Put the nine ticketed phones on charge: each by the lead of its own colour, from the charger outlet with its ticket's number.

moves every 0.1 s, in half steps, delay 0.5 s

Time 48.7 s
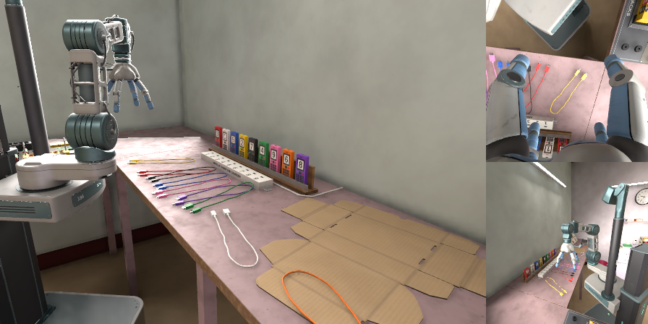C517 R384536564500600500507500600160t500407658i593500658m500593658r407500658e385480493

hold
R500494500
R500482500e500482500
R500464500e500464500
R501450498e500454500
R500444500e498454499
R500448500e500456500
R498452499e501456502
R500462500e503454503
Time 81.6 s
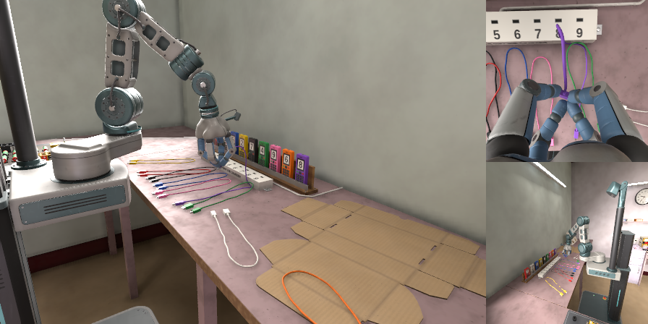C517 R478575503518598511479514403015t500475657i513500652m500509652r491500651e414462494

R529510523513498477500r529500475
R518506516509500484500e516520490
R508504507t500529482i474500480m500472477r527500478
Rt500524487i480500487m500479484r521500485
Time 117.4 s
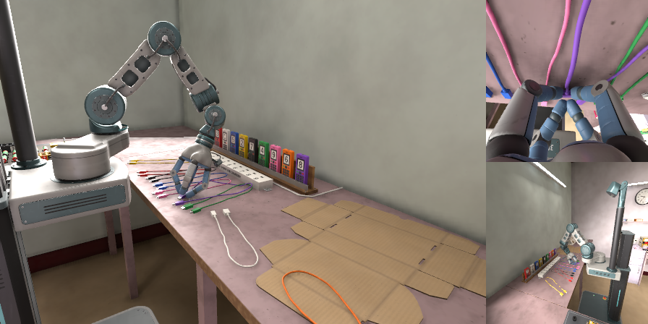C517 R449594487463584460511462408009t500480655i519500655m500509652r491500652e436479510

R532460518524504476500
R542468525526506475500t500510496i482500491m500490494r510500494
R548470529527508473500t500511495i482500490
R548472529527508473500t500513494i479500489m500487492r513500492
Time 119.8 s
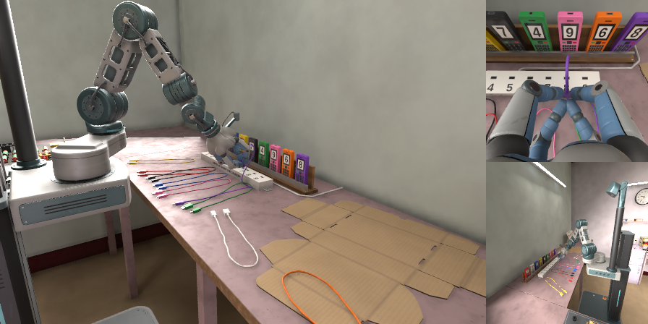C517 R494579517554576536495546411008t500480655i519500655m500508651r491500651e422470492

R534518525500504500500i478499487r514500491
R539522529500506500500
R530522524t500515492i475499485m500484489r516500489
R517520513t500519490i470499481m500479485r521500485
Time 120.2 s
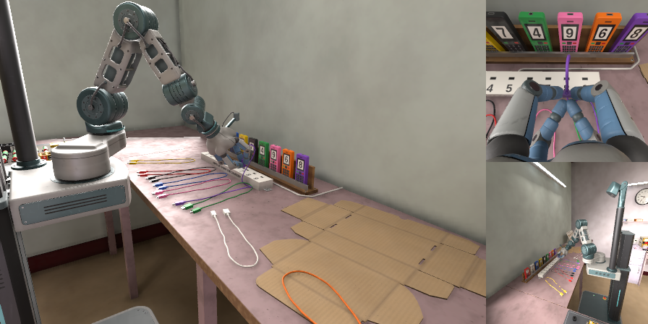C517 R494580518554576536495546411010t500479655i520500655m500509652r490500652e422470492

R507518504i471499481
R502516501t500513493i478499487m500487491r514500491
R498518499t500517491i473499483m500482487r518500487
R499518498t500521489i468499479m500477483r523500483
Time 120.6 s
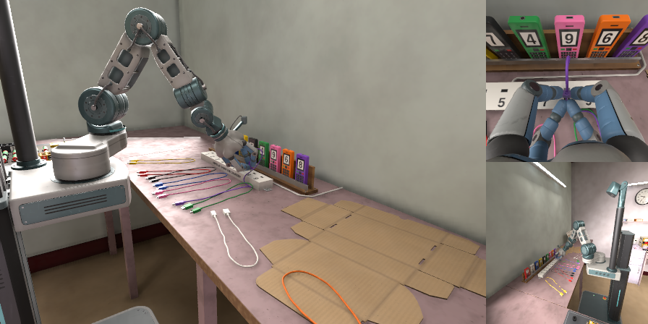C517 R501584523555576534492546411010t500479655i519500655m500509652r490500652e428473495

Rt500525486i465499475m500473478r528500478
Rt500528483i461499469m500469473r531500473
Rt500530480i457499464m500466468r535500468
Rt500531478i456499461m500464465r536500465
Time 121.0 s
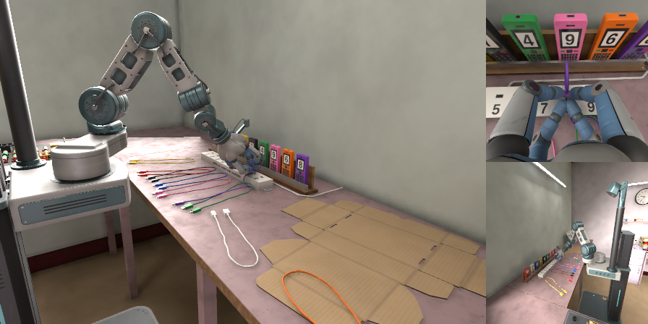C517 R503586524556575535492546412010t500479655i519500655m500509652r491500652e432475496

Rt500531479i456499461r536500466
Ri456499461m500465466
hold
hold
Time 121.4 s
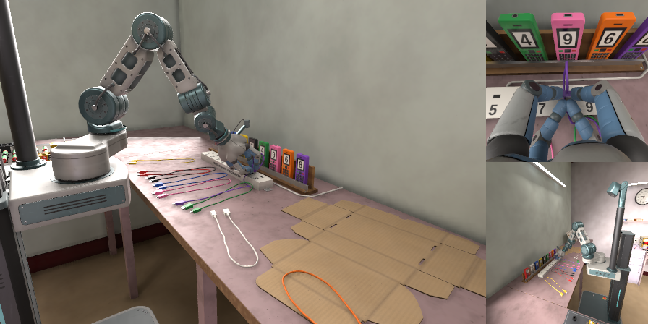C517 R504586523557575534492546412009t500480655i519500655m500508651r491500652e432476495

R495510503
R495506503
R497500503499500504500
R498498506
R503500505
R505504506i456499461
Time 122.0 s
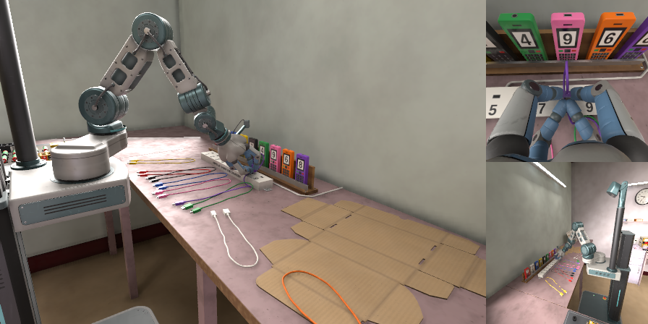C517 R504586523557575534492546412008t500480654i518500655m500508651r492500651e432476495

R503510503i456499461
R499514502i456499461
R498516501i456499461
R495518503t500530480i456499461
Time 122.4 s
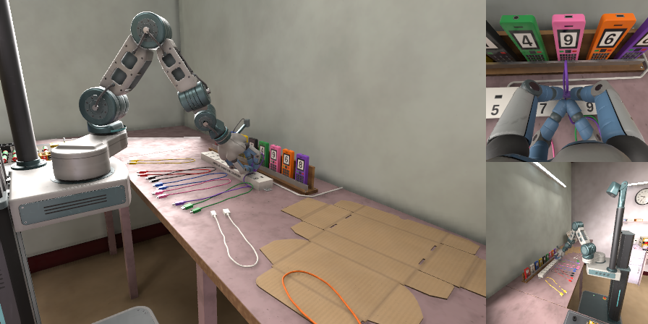C517 R503586524556575534492546412008t500480654i518500655m500508651r492500651e431475496

Ri456499461
Ri456499461
Ri456498461
Ri456498461
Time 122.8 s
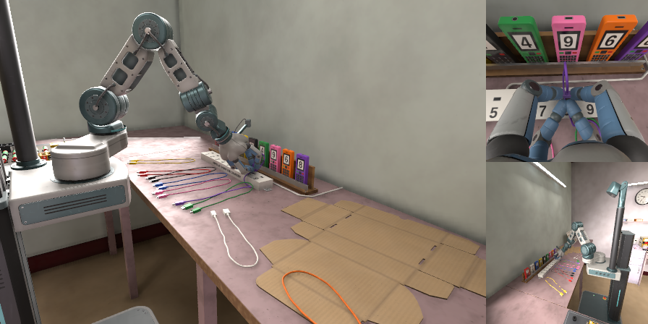C517 R505586524556575534492546412008t500480654i518500655m500508651r492500651e432476496

R496512505i456498461
R496506505i456498461
R497500503499498504500i456498461
R496498501498494501500i456498461
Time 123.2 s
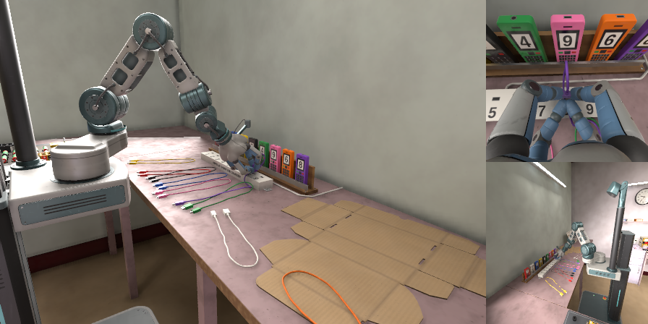C517 R505586524557575534492546412008t500480654i518500654m500508651r492500651e433476496

R494500498498492501500i456498461
R497506497i456498461
R499512498500498500500i456498461
R498516499i456498461
R497516503i456498461
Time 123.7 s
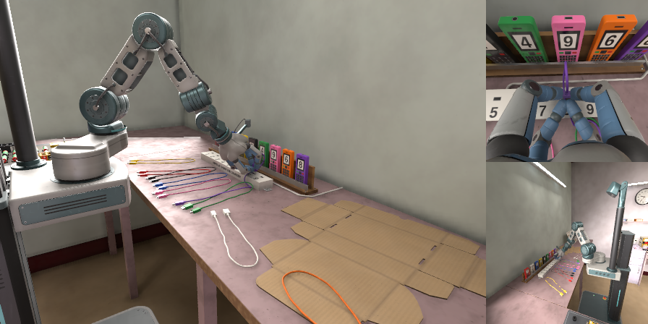C517 R504586524556575534492546412008t500480654i518500654m500508651r492500651e432475496

R497516503i456498461
Ri456498461
Ri456498461
Ri456498461
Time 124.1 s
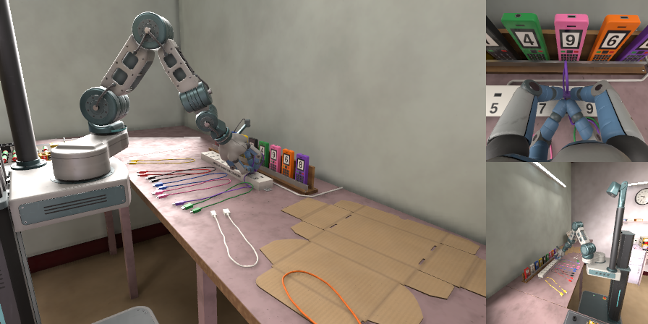C517 R504586524555575535495545411008t500480654i518500655m500508651r492500651e433476495

R495512503i456498461
R495504503i456498461
R497498503i456498461
R503496505497498503500i456498461
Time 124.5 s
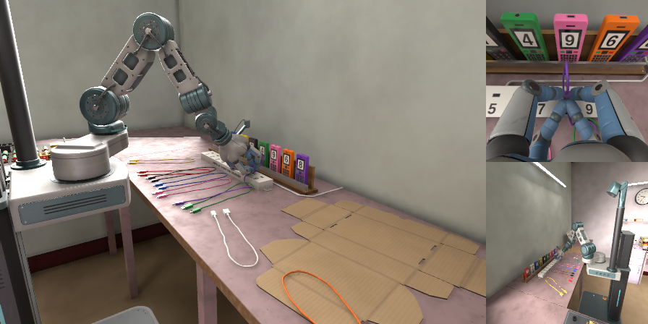C517 R504586524556575536496546411008t500480654i518500654m500508651r492500651e433476495

R505498504498496501500t499530480i456498461
R505504504i456498462m500465467r535500467
R504510501500498500500t499525485i461497469m500470474r530500474
R502514501t499520489i467497477m500476481r524500481
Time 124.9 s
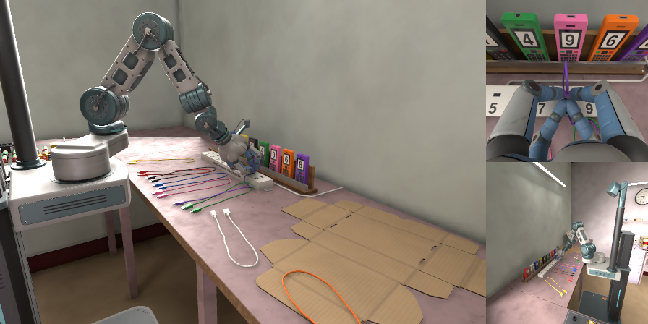C517 R504586523556575536495546411008t500480654i518500654m500508651r492500651e433476495

R500518500t499516492i472497482m500481486r519500486
Rt499520489i468497478m500477482r524500482
Rt499524486i463497472m500472477r528500477
Rt499528483i459497467m500468472r532500472
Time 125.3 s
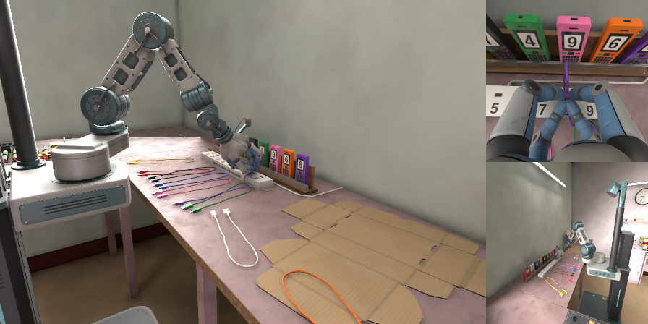C517 R505586524554576536497545411008t500480654i518500654m500508651r492500651e433475495

Rt499531480i456497461m500465466r536500466
R497512503t499531480i456497461
R497506503t499530480i456497461m500465466
R497500503t499530480i456497461
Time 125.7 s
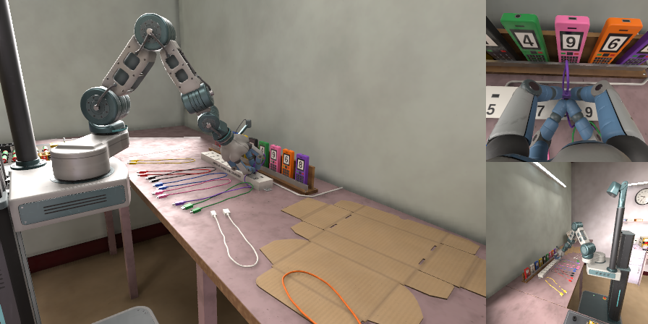C517 R505586524555575536498545411009t500479654i519500655m500508652r491500652e434476495

R495498503t499530480i456497461
R493498502t499530480i456497461
R496504501500498500500t499530480i456497461
R498512499t499528483i459497467m500468471r533500471
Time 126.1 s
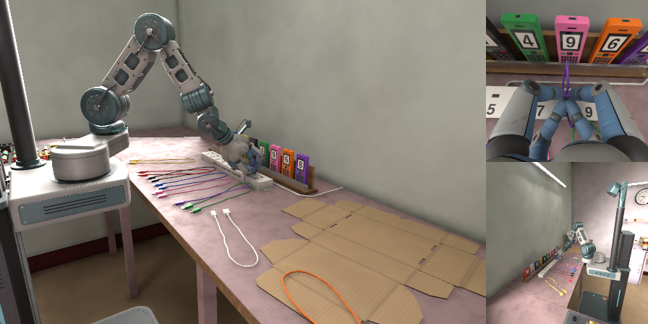C517 R505586524555575536497545411008t500480654i518500654m500507651r491500651e434476495

R498516499t499523487i465496474m500473478r527500478
R498516501499500502500t499520489i469496478m500477482r523500482e503510503
Rt499524486i464496473m500473477r528500477
Rt499527483i460497467m500469472r532500472
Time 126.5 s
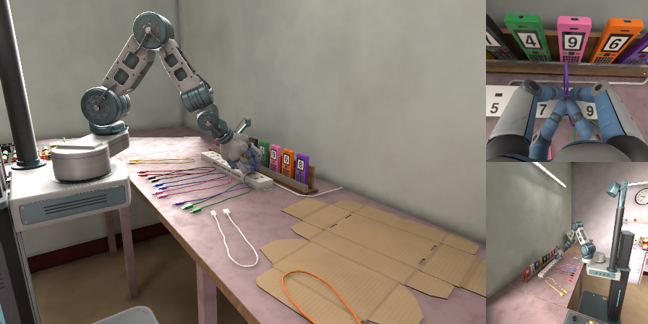C517 R504586525554576536497545411008t500480654i518500654m500507651r491500651e433475495

Rt499530480i456497461m500465466r536500466
Rt499531480i456497461
Rt499530480i456497461
R496504505t499530480i456497461
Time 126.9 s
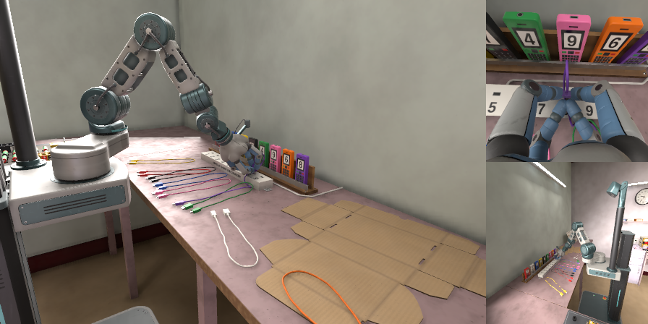C517 R505586524555575537498545411009t500480654i518500654m500508651r491500652e434476495

R497498503t499530480i456497461
R500496500499498502500t499530480i456497461
R504498495498496501500t499530480i456497462
R504504495t499530481i457497463m500466467
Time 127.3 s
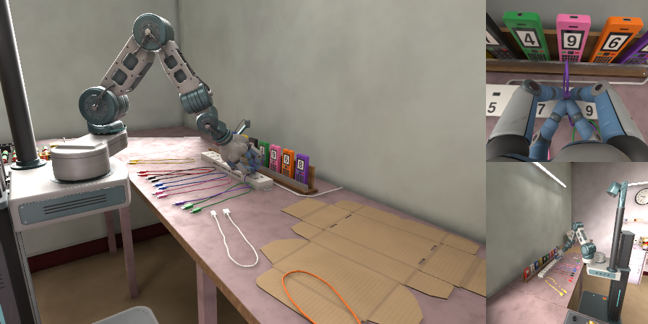C517 R505587524555575537498545411008t500480654i518500654m500507651r491500651e433476495

R503510497t499525485i462496470m500471474r530500474
R501514498t499521489i468496477m500476481r524500481
R498518499t499517492i473495483m500481487r519500486
Rt499521489i469496478m500477482r524500482
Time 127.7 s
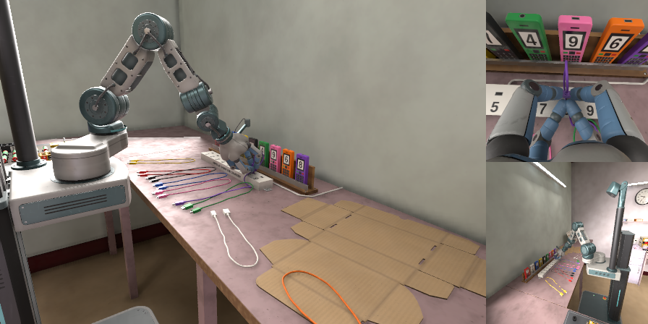C517 R504586524554576537498545411008t500480654i518500654m500507651r491500651e433476495

Rt499525486i464496474m500472477r528500477
Rt499529482i460496468m500468471r532500471
Rt499531479i457496463m500465466r536500466
R500512500t499532479i457496462
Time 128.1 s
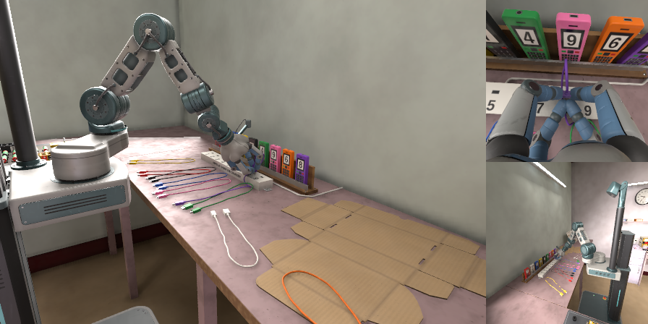C517 R505587523554576537500544410009t500480654i518500654m500508651r491500652e434476494

R500506500t499531480i457496462
R498500499t499531480i457496462
R496496499499500502500t499531480i457496463
R496492499t499531480i457496463
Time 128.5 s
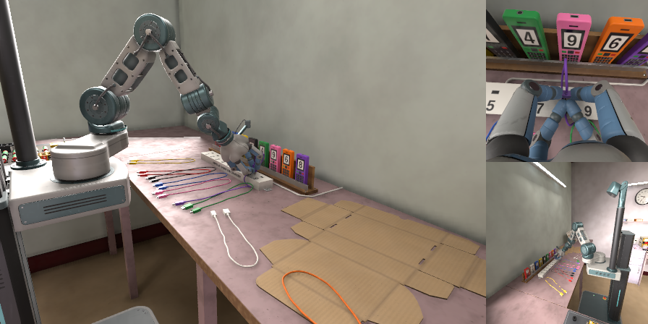C517 R505587523554575537500544410009t500479655i518500654m500508651r491500652e434477494

R494494498500498500500t499528483i460496468m500468471r533500471
R494500500t499523487i466495475m500474478r527500478
R496508499500498500500t499518491i472495482m500480485r521500485
R498512499t499513494i480494488m500487491r514500491
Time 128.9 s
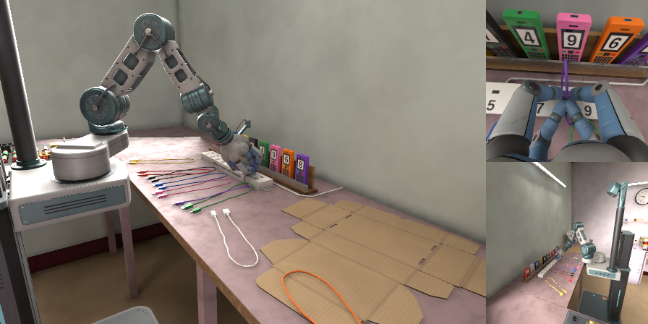C517 R505587523554576537500544410008t500480654i518500654m500507651r491500651e434476494

R500514500t499514494i481494490m500488492r513500492
R500514500t499517492i477494487m500484489r517500489
Rt499521489i472495482m500478484r522500484
Rt499525486i467495477m500474480r527500479
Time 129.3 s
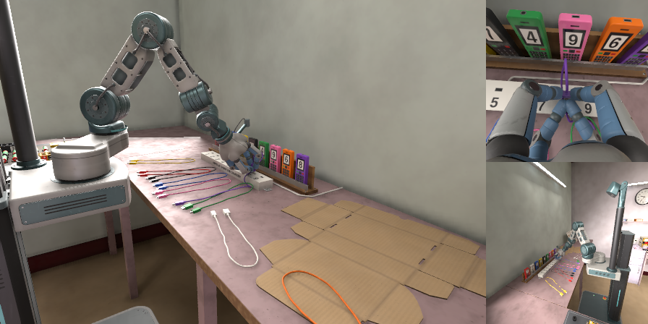C517 R504586523553576537500544410009t500479655i518500654m500507651r491500652e433475494

Rt499528483i463495472m500470475r531500474
Rt499531479i459496466m500467469r534500468
R498510499t499532477i457496463m500465466r536500465
R498504499t499531479i457496463
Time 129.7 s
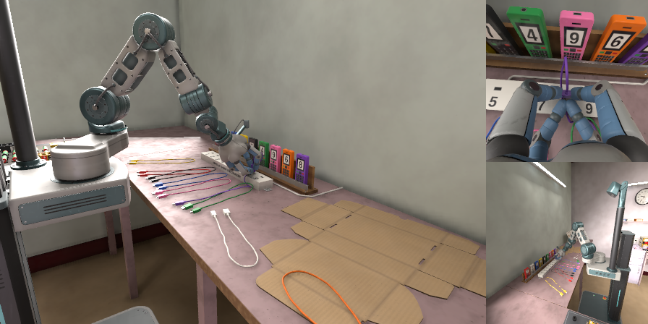C517 R504587523554575538501544410010t500479655i519500655m500508652r490500652e434476493

R500498500t499531480i457496464r536500466
R501494502t499531480i457496464
R503494505500498500500t499530480i458496465m500466468
R501502502t499526484i464495473m500471475r530500474
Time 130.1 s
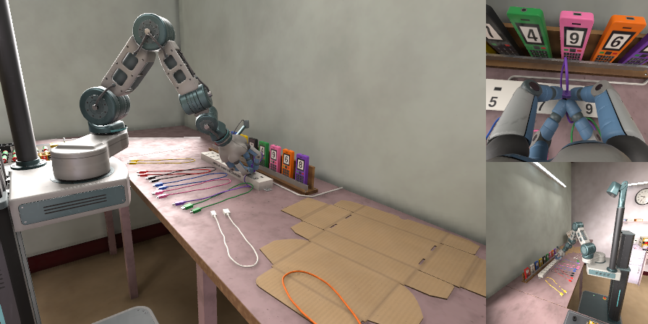C517 R504587523554575538501544410009t500480655i518500654m500507651r491500652e434476493

R500510500t499521488i470494480m500477482r524500481
R500514500t499516492i477494486m500483488r518500488
R500512500t499514494i481494490m500487492r514500491
R500512500t499519490i475494485m500482487r520500486
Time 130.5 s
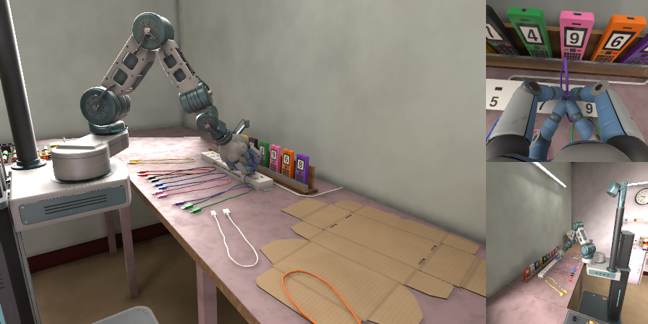C517 R503586523553576538501544410008t500480655i518500654m500507651r491500652e433476494

Rt499523487i470494480m500477482r525500481
Rt499527483i465495475m500472476r529500476
Rt499530481i461495470m500468472r533500471
Rt499533477i457495464m500465466r537500465
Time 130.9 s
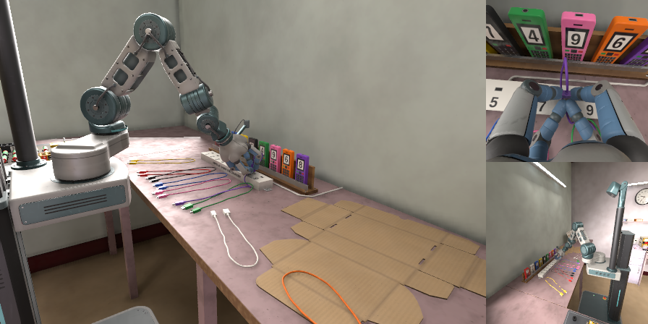C517 R504587524553575538502544410009t500479655i518500654m500508651r491500652e434476494

R498510499t499531479i458495464
R498502499t499531479i458495464
R500496500t499531480i458495465
R502492499t499531479i458495465
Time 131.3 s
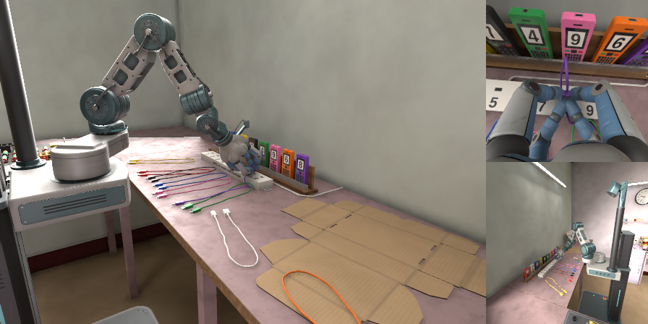C517 R504587524554575539502545411009t500479655i518500654m500508651r491500652e434477493

R504492495t499528482i461495469m500469471r533500470
R502502494t499524486i467494477m500474478r528500477
R503512497t499519490i474494484m500480485r522500484
R502514499t499514494i482493490m500487491r515500490
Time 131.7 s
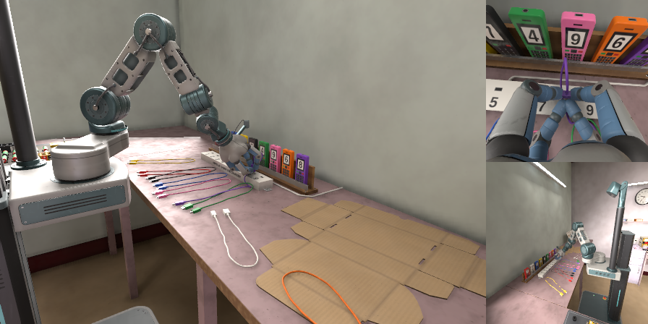C517 R504587524553575539502544410008t500480654i518500654m500507651r491500652e434476493

R500512500t499516492i482493490
R498512499t499520489i476493486m500482487r520500486
Rt499524486i470494481m500477482r525500481
Rt499527483i466494476m500473477r529500476
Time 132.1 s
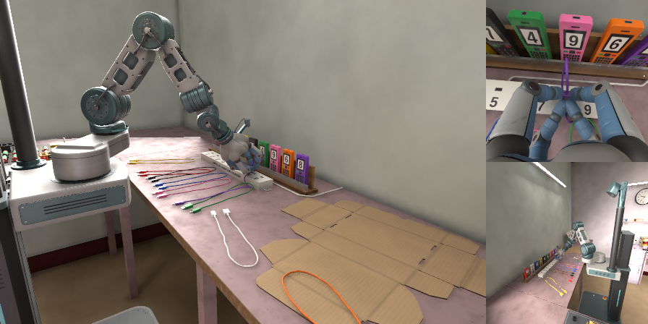C517 R504586523553576538502544410008t500480654i518500654m500507651r491500652e434476493

Rt499530480i462494471m500469472r533500471
R500510500t499533477i458495465m500465467r537500465
R500502500t499531479i458495465
R500496500t499531479i458495465
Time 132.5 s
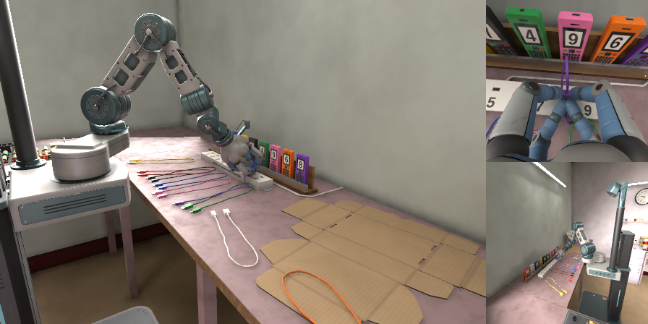C517 R504587523554575539502545411009t500479655i519500654m500508651r490500652e435477493

R501492502t499531479i458495465
R502490507t499528482i461494470m500469472r534500470
R502496509500502500500t499523486i467494477m500475479r528500477
R502502509t499519490i474493484m500481486r522500484
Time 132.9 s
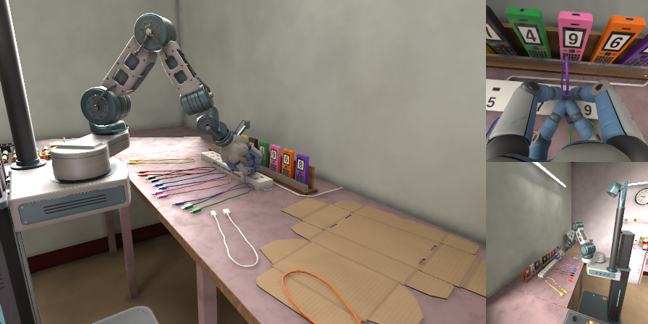C517 R504587523554575539502545411007t500480654i518500654m500507650r491500652e435477493

R501508504t499513494i482493490m500488492r515500490
R499512502t499515493i483493491m500489493r514500491
R500514500t499517492i482493490m500487491r515500490
R500516500t499520489i476493486m500482487r521500486
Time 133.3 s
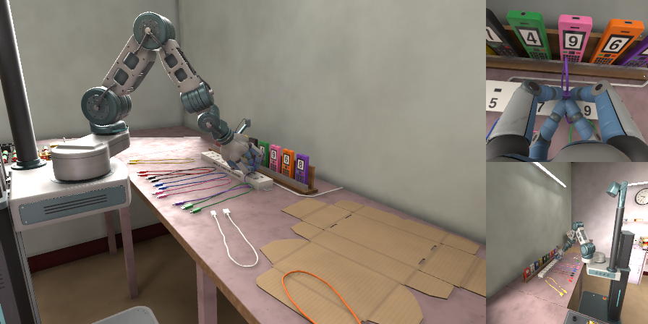C517 R505586523553576538502544410007t500480654i518500654m500506650r491500652e434476494

Rt499523487i469493481m500477482r525500481
Rt499525484i464494475m500473477r530500476
Rt499527482i459495470m500469473r533500471
Rt499530480i455495464m500466468r537500466
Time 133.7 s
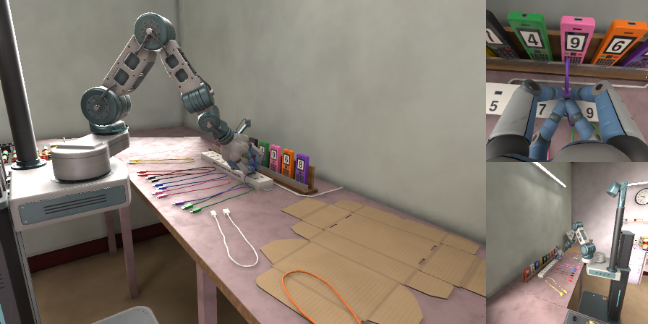C517 R505586525554575538501544410009t500479655i519500655m500508651r490500652e434476494

Rt499529480i455495462m500466467r537500465
Rt499526483i454495462m500467468
Rt500523485i455500464m500470473r534500470
R498506501t500526483i451500459m500467468r537500465
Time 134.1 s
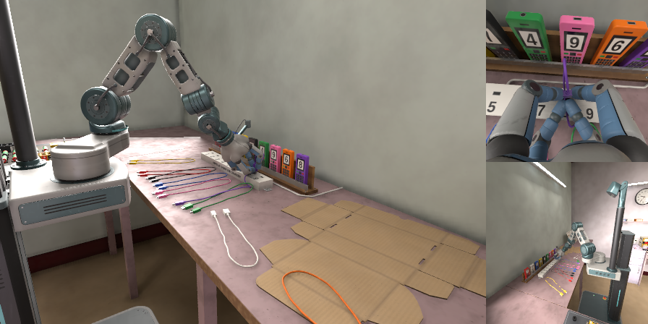C517 R505587525554575538501545411006t500482654i521500655m500507651r490500652e435477494

R498498501499500504500t500526482
R498494499499504504500
R501490498501510502500i451500458
R502494499504512501500t500520488i454500465m500472475r533500472
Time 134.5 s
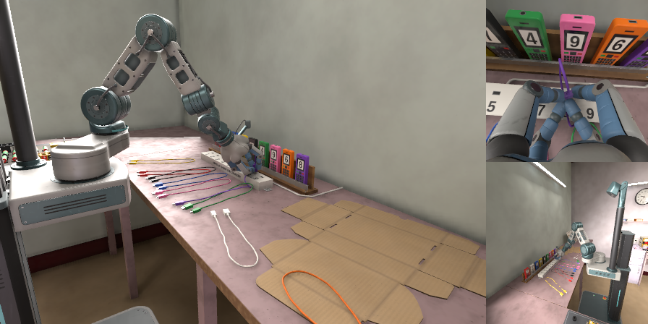C517 R505587525554575538501545411002t500485652i522500656m500506650r490500652e435477494

R502506499502508501500t500514492i460500472m500477482r527500479
R501514498499504502500t500513493i461500473m500478483r526500480
R500514500t500511494i463500476m500480485r524500483
R499512498t500507497i470500483m500487491r517500489
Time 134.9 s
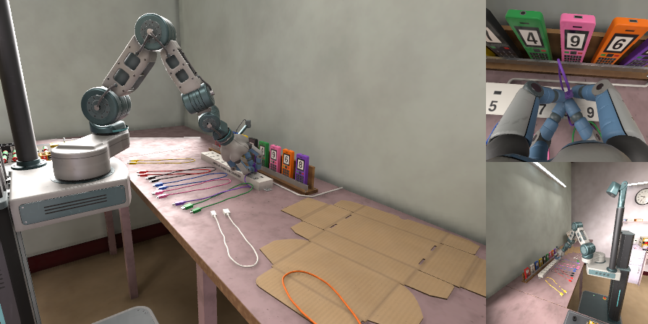C517 R505587525553576537500544410000t500487651i523500657m500506650r490500652e434476495

Rt500510495i465500478m500482487r522500485
Rt500515491i459500472m500477481r528500479
Rt500519489i455500467m500472477r532500474
Rt500521486i452500461m500469472r535500469
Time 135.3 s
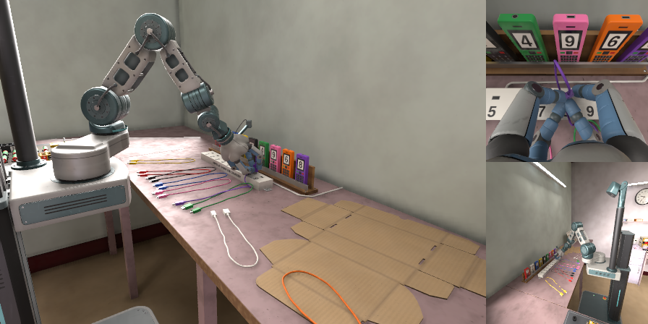C517 R505587524555576535494545411000t500487651i524500657m500506651r490500652e434476496

Rt500524484i448500456m500466467r538500464
R498516501t500523484
R493522502
R493526502
